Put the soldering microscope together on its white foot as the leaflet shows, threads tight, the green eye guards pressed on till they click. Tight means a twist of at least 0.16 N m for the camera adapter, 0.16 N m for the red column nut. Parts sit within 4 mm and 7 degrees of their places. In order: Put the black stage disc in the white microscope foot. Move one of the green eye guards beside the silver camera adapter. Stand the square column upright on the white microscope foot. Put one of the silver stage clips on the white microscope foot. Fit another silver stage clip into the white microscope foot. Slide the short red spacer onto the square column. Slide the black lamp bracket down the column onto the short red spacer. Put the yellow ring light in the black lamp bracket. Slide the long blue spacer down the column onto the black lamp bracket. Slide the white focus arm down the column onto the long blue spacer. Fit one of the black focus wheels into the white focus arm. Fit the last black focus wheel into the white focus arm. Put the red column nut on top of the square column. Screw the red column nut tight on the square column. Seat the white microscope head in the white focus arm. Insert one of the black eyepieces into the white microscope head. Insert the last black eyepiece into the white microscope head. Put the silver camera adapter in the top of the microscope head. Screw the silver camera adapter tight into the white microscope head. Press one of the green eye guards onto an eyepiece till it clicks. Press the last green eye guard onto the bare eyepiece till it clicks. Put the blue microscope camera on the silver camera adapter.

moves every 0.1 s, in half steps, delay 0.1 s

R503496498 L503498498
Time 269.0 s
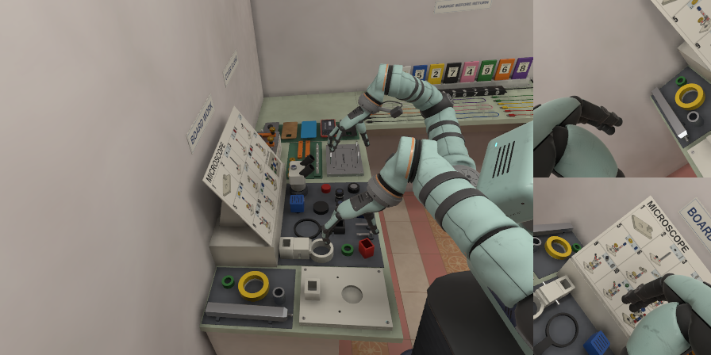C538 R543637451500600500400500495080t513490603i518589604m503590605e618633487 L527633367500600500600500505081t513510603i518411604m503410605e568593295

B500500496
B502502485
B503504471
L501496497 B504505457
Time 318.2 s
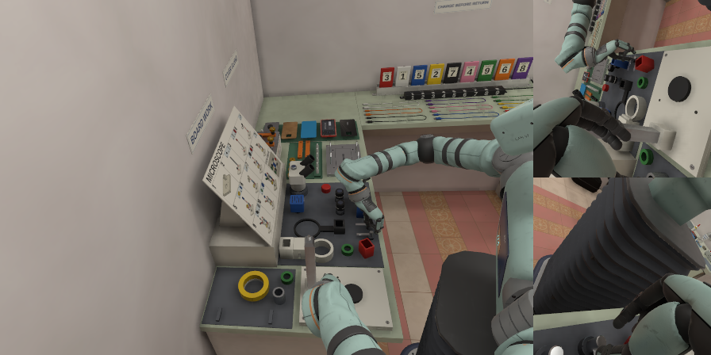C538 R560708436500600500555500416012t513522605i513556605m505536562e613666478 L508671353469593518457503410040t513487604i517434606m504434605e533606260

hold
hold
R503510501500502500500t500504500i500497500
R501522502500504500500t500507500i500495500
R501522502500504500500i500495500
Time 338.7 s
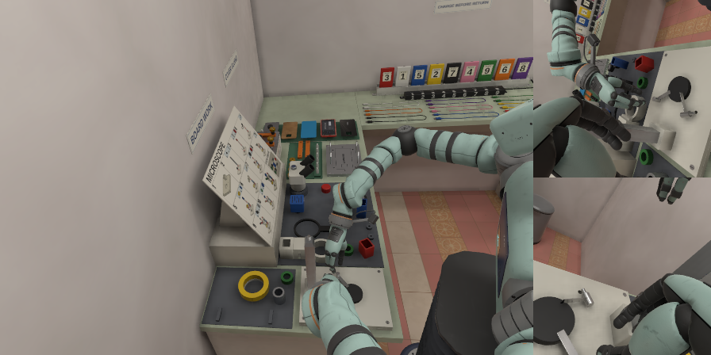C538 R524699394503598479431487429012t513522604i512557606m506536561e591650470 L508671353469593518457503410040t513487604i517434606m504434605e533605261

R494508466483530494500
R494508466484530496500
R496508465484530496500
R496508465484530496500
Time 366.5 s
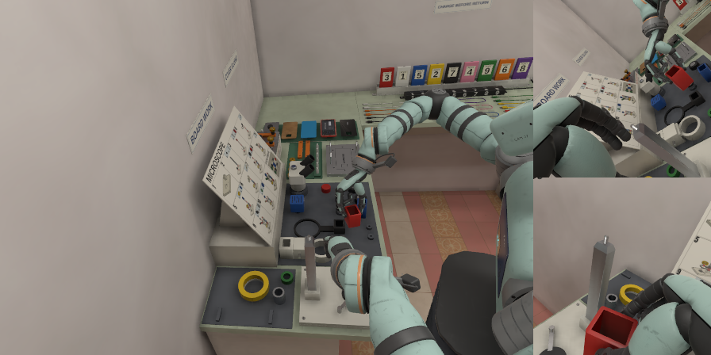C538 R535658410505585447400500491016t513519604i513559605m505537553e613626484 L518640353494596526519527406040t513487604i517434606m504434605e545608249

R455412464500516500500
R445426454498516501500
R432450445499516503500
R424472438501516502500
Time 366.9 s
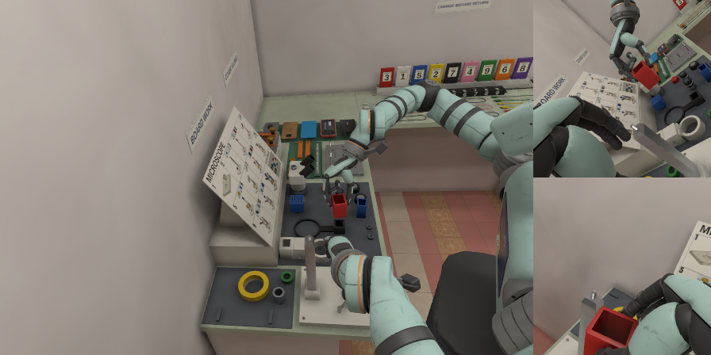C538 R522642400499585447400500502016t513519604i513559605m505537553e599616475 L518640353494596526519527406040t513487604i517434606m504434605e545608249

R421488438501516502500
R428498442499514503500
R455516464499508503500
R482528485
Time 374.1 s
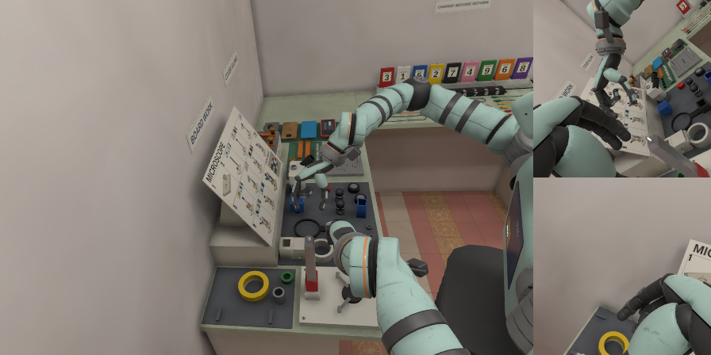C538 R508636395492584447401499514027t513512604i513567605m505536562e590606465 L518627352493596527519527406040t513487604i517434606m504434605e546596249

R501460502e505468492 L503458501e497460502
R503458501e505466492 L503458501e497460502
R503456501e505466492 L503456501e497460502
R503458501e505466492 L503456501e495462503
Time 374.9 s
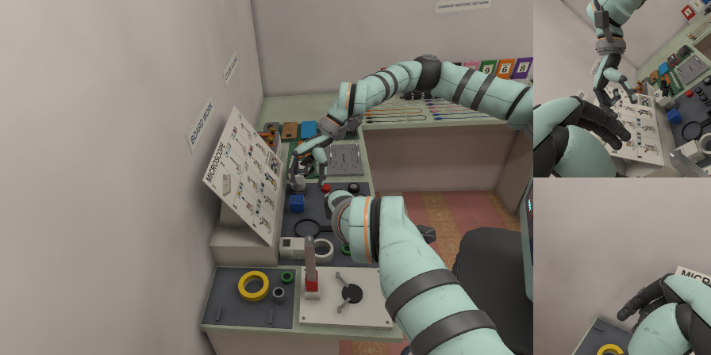C538 R508618395492584447401499514027t513512604i513567605m505536562e592591462 L518609352494596527519527406040t513487604i517434606m504434605e545580249

Re501494497 Le492492502
R503496501
hold
hold
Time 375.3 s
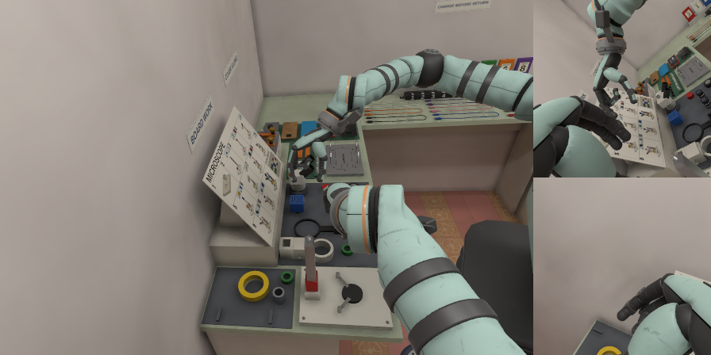C538 R507617395492584447401499514027t513512604i513567605m505536562e592590461 L518608352494596526519527406040t513487604i517434606m504434605e545578250

hold
hold
B500498506
B501493520
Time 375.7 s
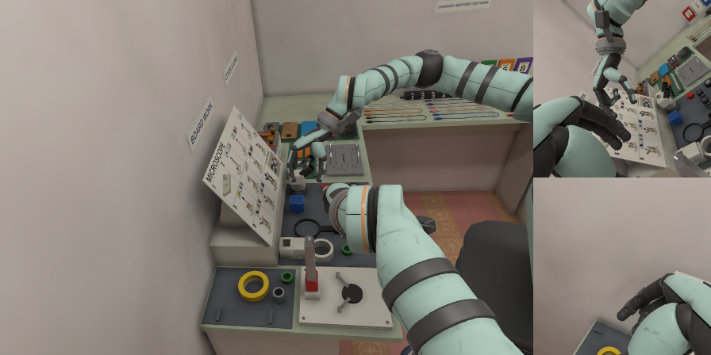C538 R507616395492584447401499514027t513512604i513567605m505536562e593590461 L517607353494596526519527406040t513487604i517434606m504434605e545578250

R504496502 B503487536
B504481550
B504477560
B505476566
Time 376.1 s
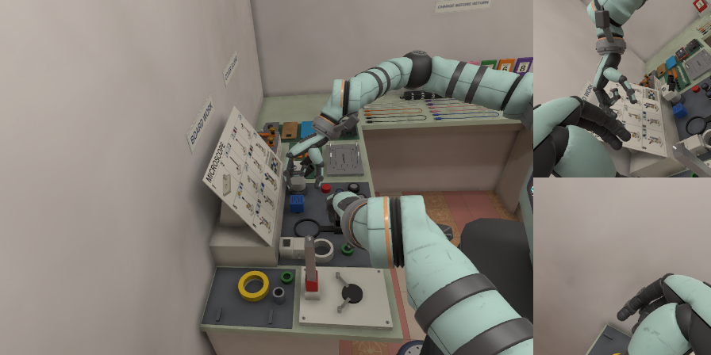C538 R504616386498585447400499502027t513512604i513567605m505536562e579590463 L520607345491596525531527409040t513487604i517434606m504434605e562579246

B505477565
B505479559
L500498496 B504482549
B502487534
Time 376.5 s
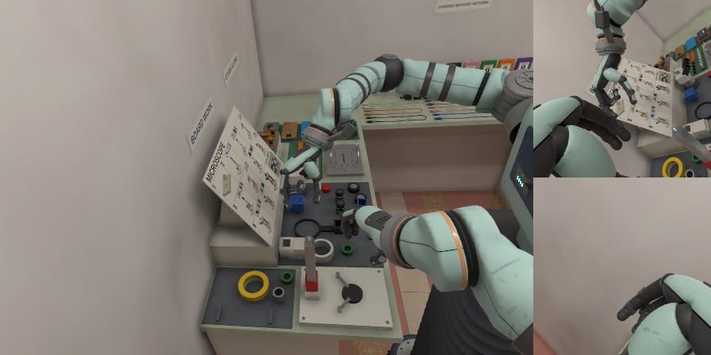C538 R503616373508584447401499483027t513512604i513567605m505536562e562590461 L526607335486596523547527416040t513487604i517434606m504434605e585578245

B501494517
hold
hold
hold
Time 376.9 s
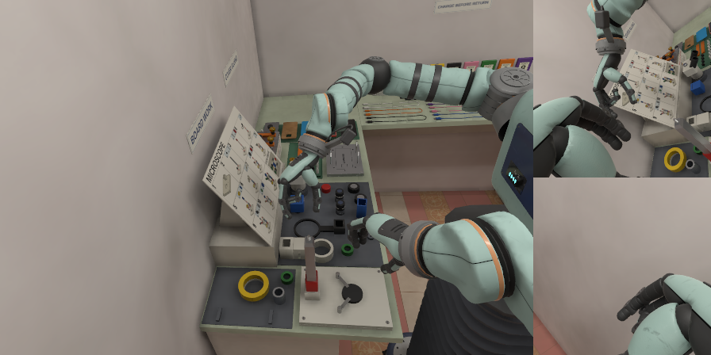C538 R503616369511584447402499478027t513512604i513567605m505536562e559590461 L527607333485596522551527418040t513487604i517434606m504434605e589578246

hold
hold
hold
hold
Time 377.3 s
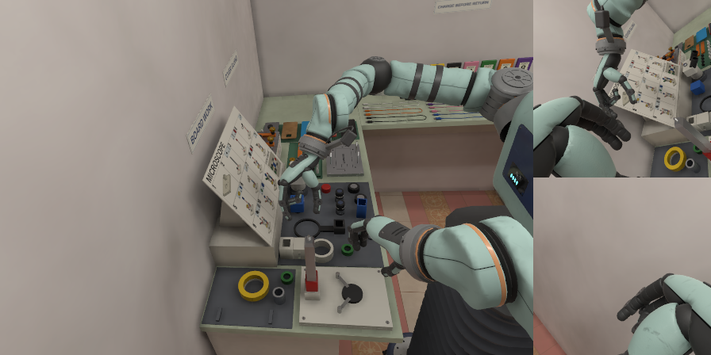C538 R503616369511584448402499478027t513512604i513567605m505536562e559590461 L527607332486596523551527418040t513487604i517434606m504434605e589578246

hold
hold
Ri500501500
Rt500497501i500505501m500500505
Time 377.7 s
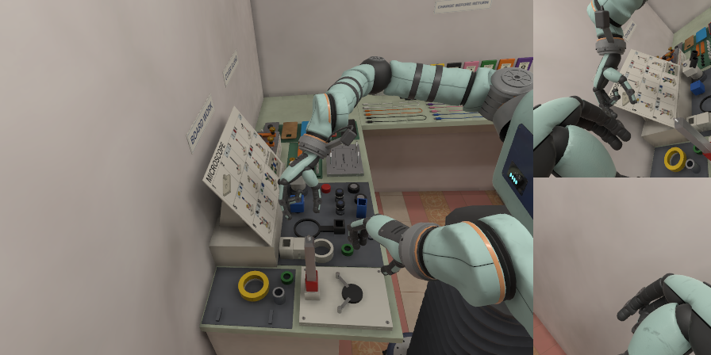C538 R503616369511584447402499478027t513512604i513567605m505536562e559590461 L527607333485596523551527418040t513487604i517434606m504434605e589578246

Rt500489501i502512501m499507523
Rt500482500i504518500m498530539
Rt500482499i505517498m498550536
Rt500487498i502510498m499547520
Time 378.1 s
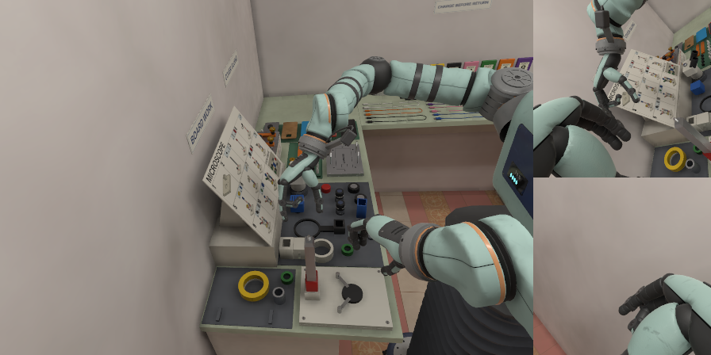C538 R503616369511584447402499478055t513499605i515582606m504550594e559590461 L527607333485596522551527418040t513487604i517434606m504434605e589578246

Ri502504499m500527504
Rm500512499
hold
R503500505503498501500t500504501i500496501m500495500 L499498510500502500500
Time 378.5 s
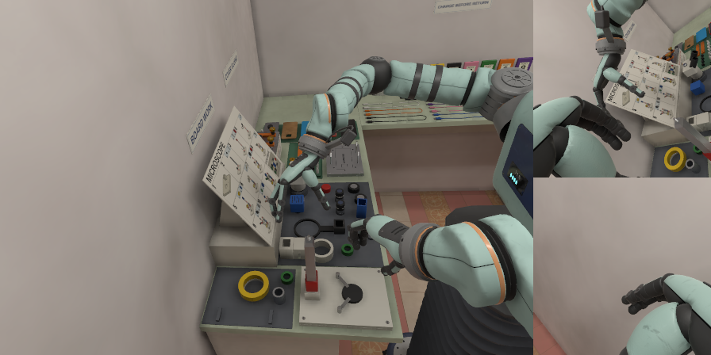C538 R503616369511584447402499478080t513489603i518589604m504588605e559590461 L527607332485596523551527418040t513487604i517434606m504434605e589578246

R505510516510492501500t500509501i500490501m500488500 L487498533500508500500
R505522525519486500500t500512501i500488501m500487500 L479508554500514500500
R505530532525480499500t500513500i500488500m500488500 L473536560500520500500
R507534535528476500500t500511500i500491500m500495500 L476562554501524502500
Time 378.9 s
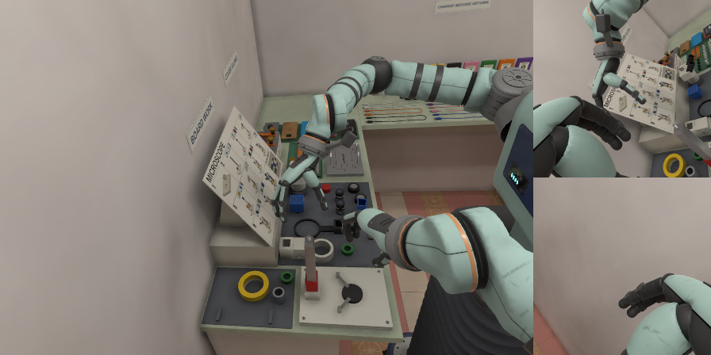C538 R503620373514589457404501471066t513499605i518578606m504577605e559590461 L524609340488596524545527415040t513487604i517434606m504434605e576583250

R508534537529476501500t500505500i500496500m500495500 L482580541501524502500
R512534535529476501500t500503500i500500499m500499500 L489588532501522502500
R512532535528474500500t500513500i500494500m500495500 L491586528499520503500
R513532537527472498500t500501500i500499500m500499500 L494576525500518500500
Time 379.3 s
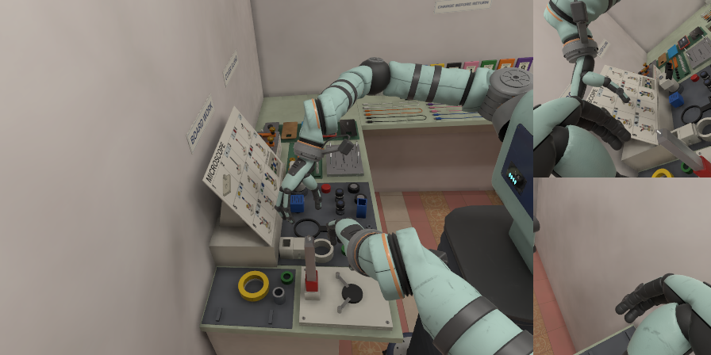C538 R505629381519596480411509455052t513507604i518572605m504572605e559591461 L519628349492596526529527408040t513487604i517434606m504434605e566596255

R514532538526472496500t500499500i500499500m500499500 L495558519500514500500
R514530538524472497500 L497538514499510503500
R515528537523470496500 L500516507
R515526537522470494500 L502502503500500500500
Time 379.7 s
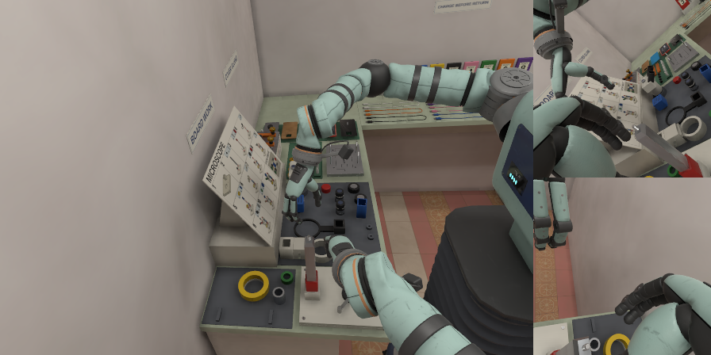C538 R507636390523597504423521439049t513509605i518570605m504570605e559593462 L518640353494596526519527406040t513487604i517434606m504434605e563603258

R517526536522470494500 L503496501
R517526536520468495500
R517526536518468494500
R517526536516468493500
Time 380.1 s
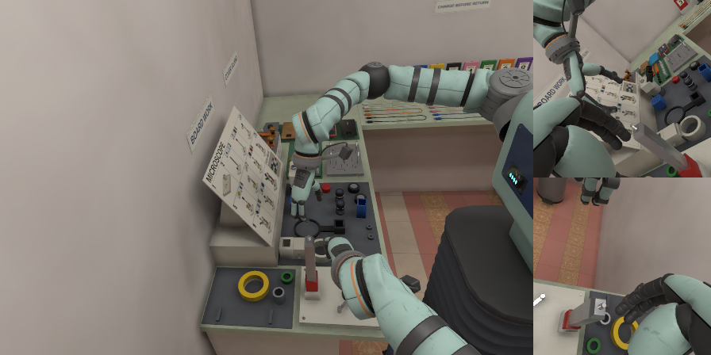C538 R510643399524594524441534427050t513508605i518570605m504570605e560595462 L518640353494596527520527406040t513487604i517434606m504434605e563603258

R517524536515466491500
R517524536514466489500
R519524535514466489500
R519522535512466488500
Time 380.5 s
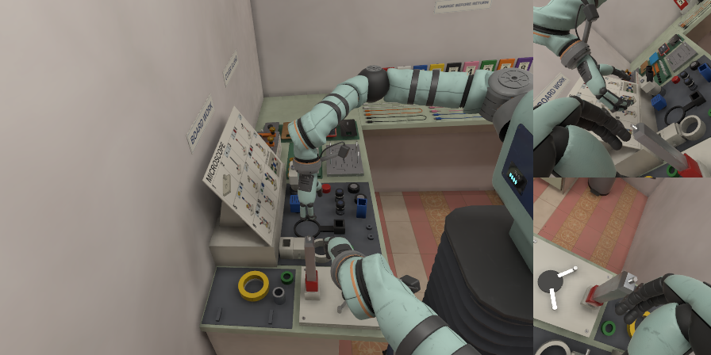C538 R514649407522589541464546419050t513508605i518570605m504570605e560598463 L518640353494596527520527406040t513487604i517434606m504434605e563603258

R519522535510466489500
R519524535509466488500
R518524534509466488500
R518524531506466487500
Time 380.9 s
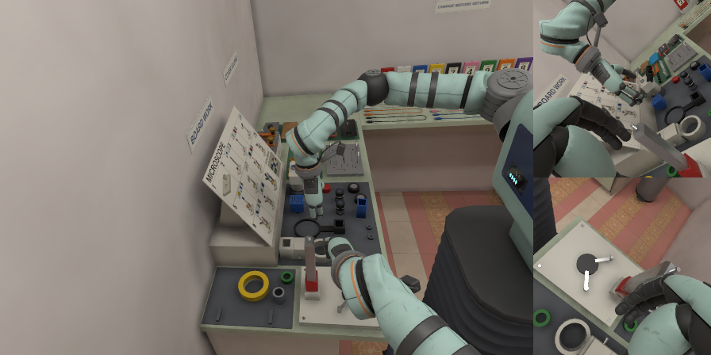C538 R517654415518583552490554417050t513508605i518570605m504570605e560601464 L518640353494596527520527406040t513487604i517434606m504434605e563603258

R518524531505466485500
R518524534505466485500
R518524531502466485500
R518524531502466485500
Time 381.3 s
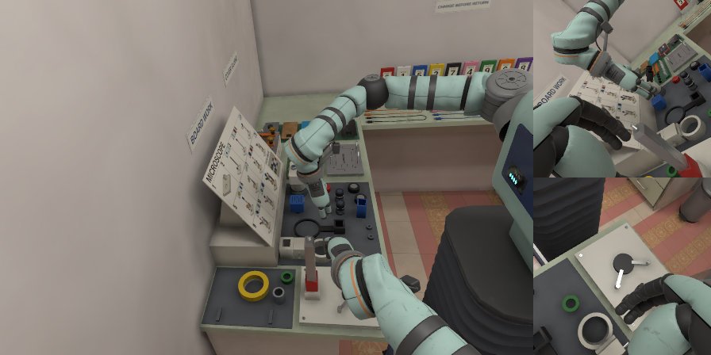C538 R520659421512580559515557419050t513508605i518570605m504570605e560604464 L518640353494596527520527406040t513487604i517434606m504434605e563603258

R517522529501466486500
R519524528500468484500
R519526528499468482500
R518524526497466483500
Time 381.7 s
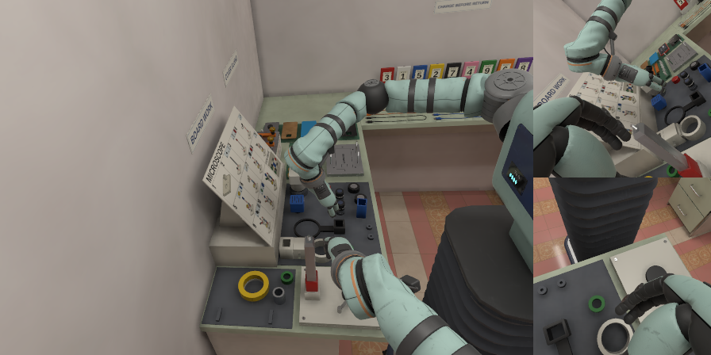C538 R524666428506579561545553428050t513508605i518570605m504570605e561609465 L518640353494596527520527406040t513487604i517434606m504434605e563603258

R518524526494466482500
R518526526494468482500
R517526525494468482500
R517526525493468481500
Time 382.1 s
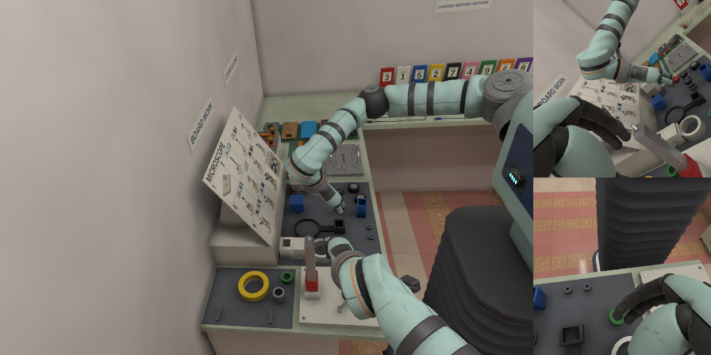C538 R527672433502580559566544439050t513508605i518570605m504570605e562612466 L518640353494596527520527406040t513487604i517434606m504434605e563603258

R517526525493470481500
R518526522491470482500
R518526522489470481500
R518526522488470479500
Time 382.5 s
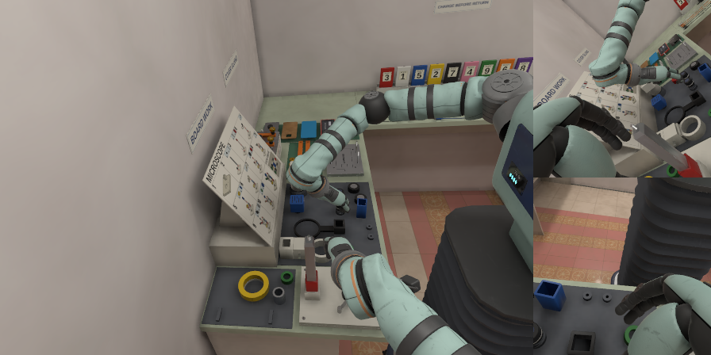C538 R530679439500585553586528456050t513508605i518570605m504570605e564618466 L518640353494596527520527406040t513487604i517434606m504434605e563603258

R518526522488470479500
R518526519489472481500
R518530519489472481500
R516538519490474483500e503522489
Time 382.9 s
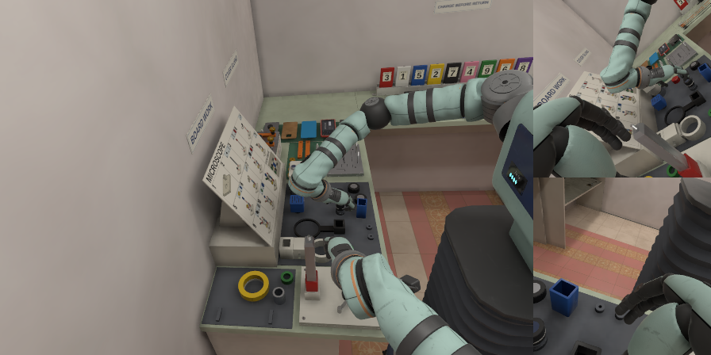C538 R534686443503589545596510475050t513508605i518570605m504570605e565623466 L518640353494596527520527406040t513487604i517434606m504434605e563603258

R512550512493482488500
R509560507495490491500
R505564504496494498500
R504562502
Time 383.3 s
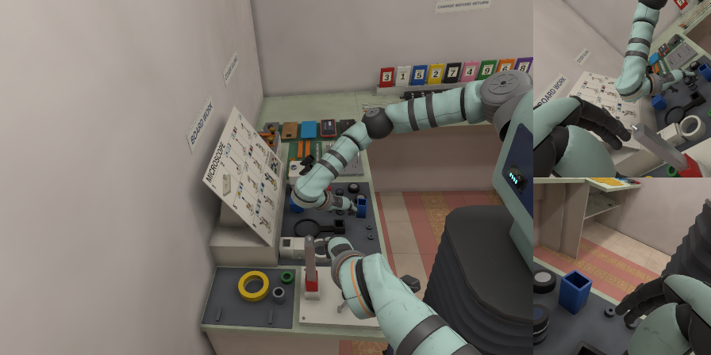C538 R536698445506591541599500487050t513508605i518570605m504570605e567632461 L518640353494596527520527406040t513487604i517434606m504434605e563603258

R503554501
R502540499
R502518499
hold
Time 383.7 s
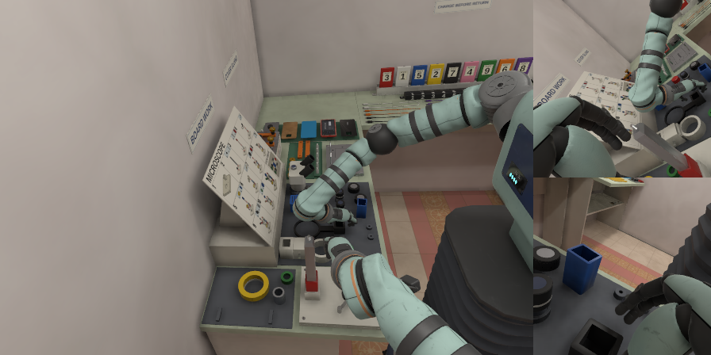C538 R536709445505591540599500487050t513508605i518570605m504570605e568638456 L518640353494596527520527406040t513487604i517434606m504434605e563603258

R503498501500500500500
hold
hold
R502510503t500504500i500496500m500496500
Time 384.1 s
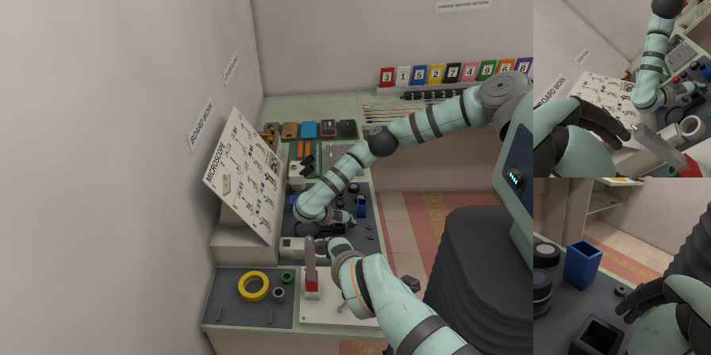C538 R536709445505591541599500487050t513508605i518570605m504570605e568639456 L518640353494596527520527406040t513487604i517434606m504434605e563603258

R502522508t500505500i500495500m500495500
R502522508i500495500m500495500
R501516506t500504500i500495500m500495500
R504508502t500504500i500495500m500495500
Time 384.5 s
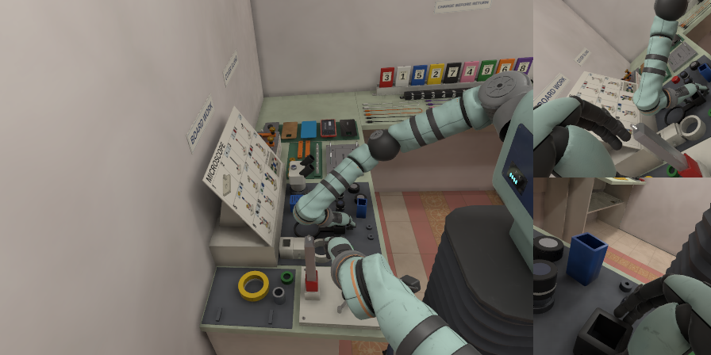C538 R536714447506591540599500487041t513512605i518566605m504566605e569642453 L518640353494596527520527406040t513487604i517434606m504434605e563603258

Rt500504500i500495500m500495500
Rt500504500i500495500m500495500
Rt500501500i500499500m499500500
Rt502522494i499487497m500494498
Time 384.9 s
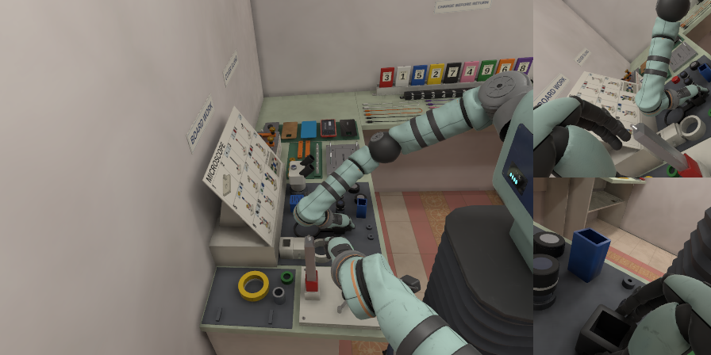C538 R536715447505591541599500487034t513515605i518561605m504561605e569642453 L518640353494596527520527406040t513487604i517434606m504434605e563603258

Rt504542482i499474490m500487495
Rt507552469i499465483m501481492
Rt507549470
R502496499t508550468i499463481m501478491
R502494499
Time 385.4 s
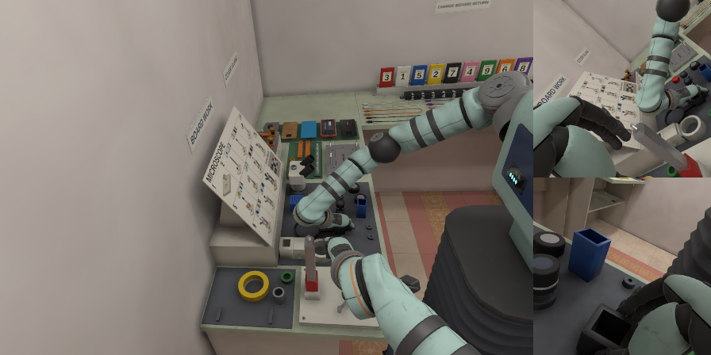C538 R536715447505591541599500487030t513519604i518561605m504561605e569642453 L518640353494596527520527406040t513487604i517434606m504434605e563603258

hold
hold
hold
hold
R503492501
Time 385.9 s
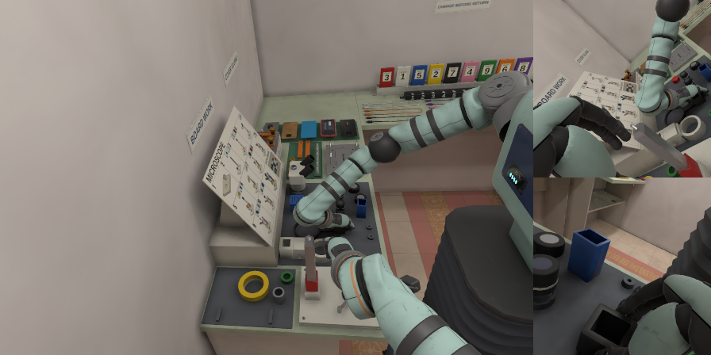C538 R536715447505591541599500487030t513518604i518560605m504561605e569642453 L518640353494596527520527406040t513487604i517434606m504434605e563603258

R502468499
R501442497500504500500
R497440490500518500500
R491450482500530500500
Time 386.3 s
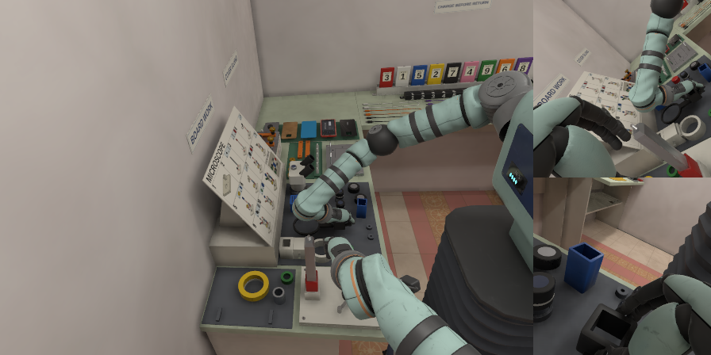C538 R535706446507591540598500482030t513518604i518560605m504561605e567636458 L518640353494596527520527406040t513487604i517434606m504434605e563603258

R488462479500536500500
R487468478500538500500
R488472477502536499500
R488472477503536501500
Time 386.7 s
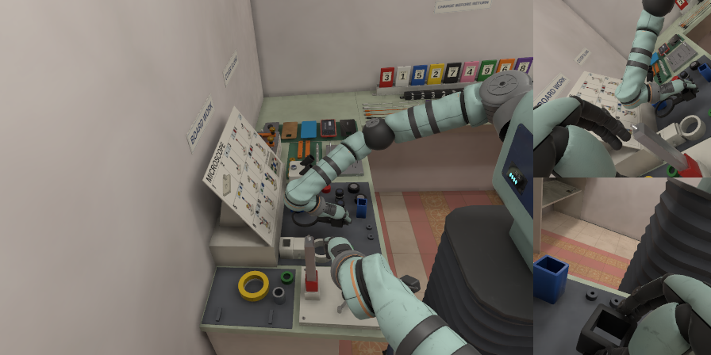C538 R533699441517591538591500458030t513518604i518560605m504561605e565632456 L518640353494596527520527406040t513487604i517434606m504434605e563603258

R489472478501538502500
R489470478500538500500
R489470478500536500500
R489472478500536500500
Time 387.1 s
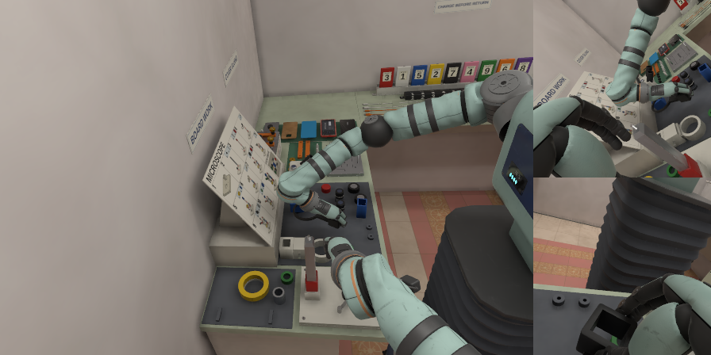C538 R530693435528591531574501432030t512518604i518560605m504561605e563628455 L518640353494596527520527406040t513487604i517434606m504434605e563603258

R489472478500536500500
R489472478503536501500
R490472480503538501500
R490472480500538500500e506502515
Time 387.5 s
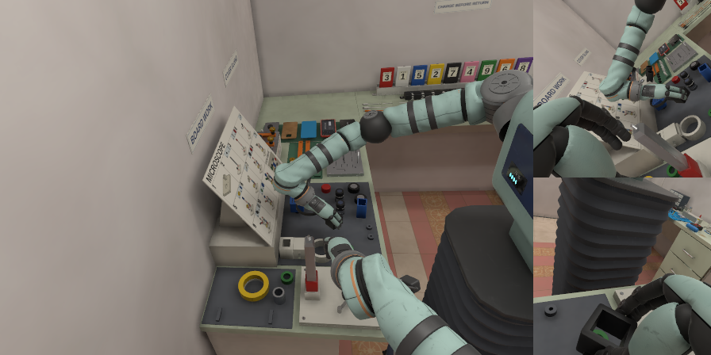C538 R527687430536590524552502414030t512518604i518560605m504561605e563626458 L518640353494596527520527406040t513487604i517434606m504434605e563603258

R490472480500536500500e509508515
R490472480500536500500e510508517
R489472478500538500500t509550467e510504517
R489472478500538500500
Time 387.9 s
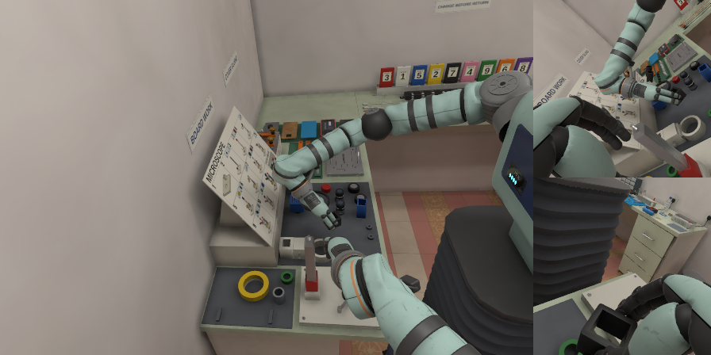C538 R524682425541590513525502403030t513518604i518560605m504561605e565627463 L518640353494596527520527406040t513487604i517434606m504434605e563603258

R492470479500536500500
R492472479500536500500
R491472477500536500500
R490472480500536500500
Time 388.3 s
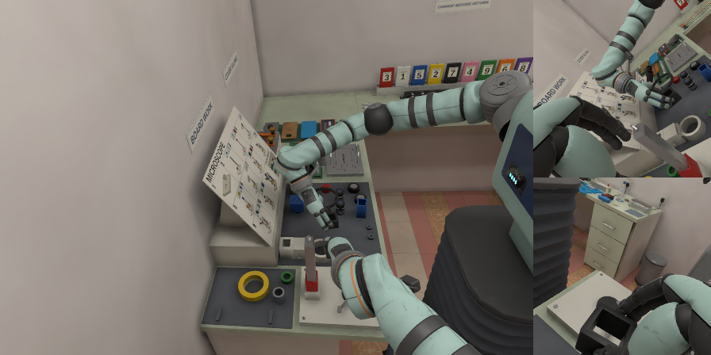C538 R522676419544590501498502400029t514518604i518560605m504561605e568626468 L518640353494596527520527406040t513487604i517434606m504434605e563603258

R490472480503538501500
R492472479503538501500
R492470479500536500500
R491472477500536500500
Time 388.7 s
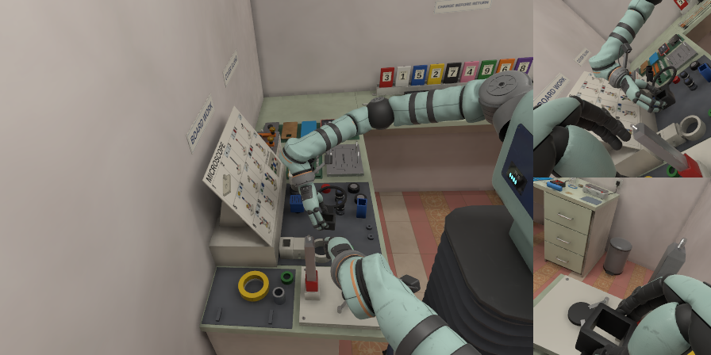C538 R519671414542590490470504405029t514518604i518560605m504561605e570624473 L518640353494596527520527406040t513487604i517434606m504434605e563603258

R491472477500538500500
R492472479500538500500
R492472479500536500500
R492472479500536500500
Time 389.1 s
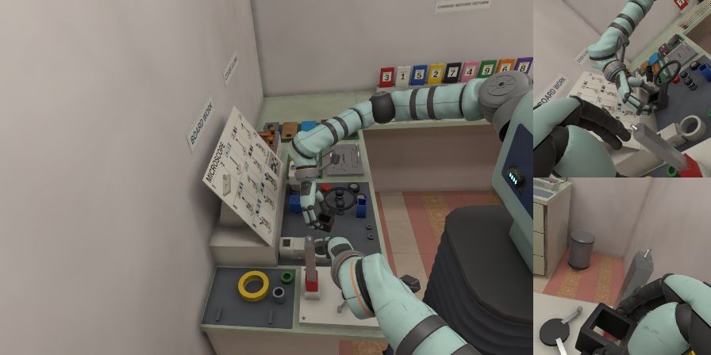C538 R517666410539590481447504415029t514518604i518560605m504561605e572623477 L518640353494596527520527406040t513487604i517434606m504434605e563603258

R491472477500536500500
R492470479500536500500e500472512
R491470477500538500500
R491472477502538499500
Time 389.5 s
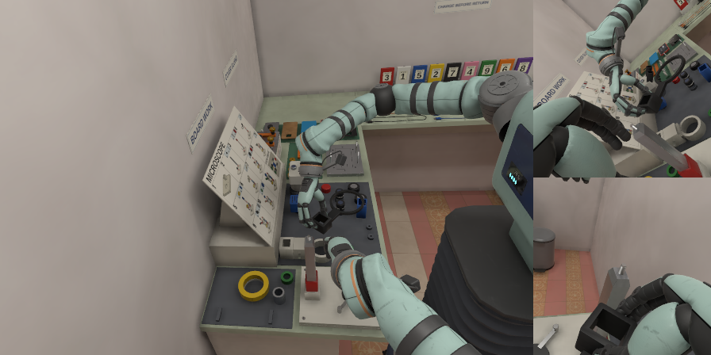C538 R514660404531590470423505436029t514518604i518560605m504561605e573616480 L518640353494596527520527406040t513487604i517434606m504434605e563603258

R494470478502536499500 L503496501
R494470478501536502500
R493472476501538502500
R491472477500538500500
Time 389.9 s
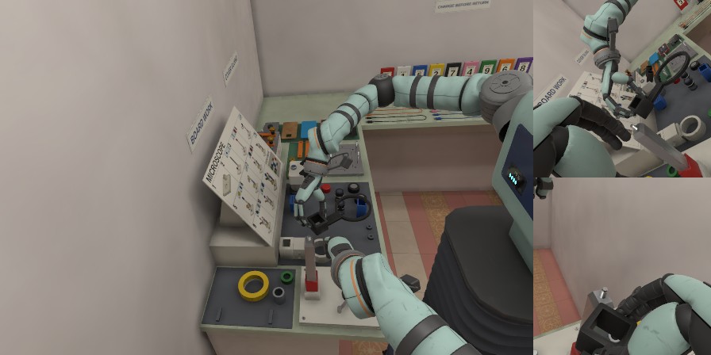C538 R512655399522591464410505456029t515518604i518560605m504560605e572611481 L518640353494596527520527406040t513487604i517434606m504434605e563603258

R491470477500536500500
R493470476502536499500
R493472476502538499500
R493472476500538500500
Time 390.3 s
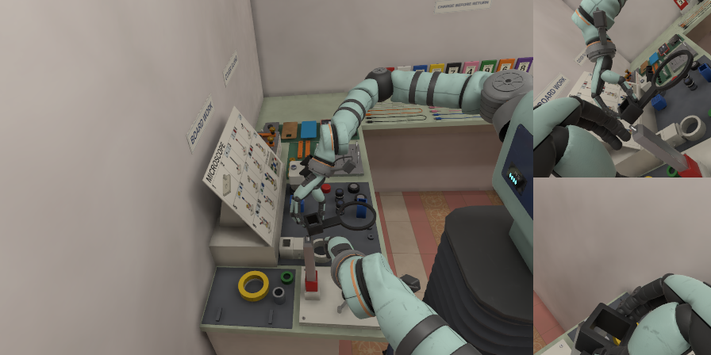C538 R508648393510591460401506487029t515518604i518560605m504560605e568604477 L518640353494596526520527406040t513487604i517434606m504434605e563603258

R494472478500536500500
R495476480500532500500
R497498488500522500500
R501520495500512500500
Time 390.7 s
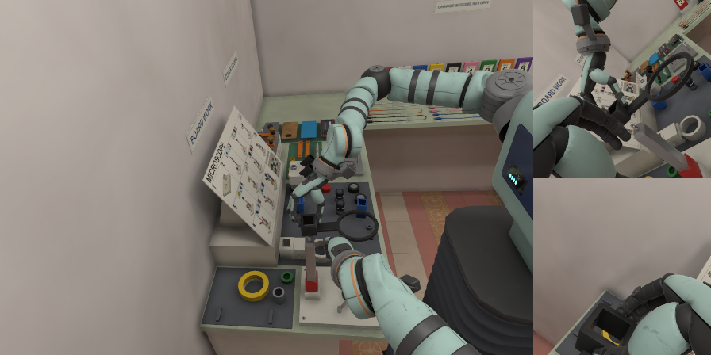C538 R506645389501591459401505509029t515518604i518560605m504560605e564601471 L518640353494596527520527406040t513487604i517434606m504434605e563603258

R502518499
hold
hold
hold
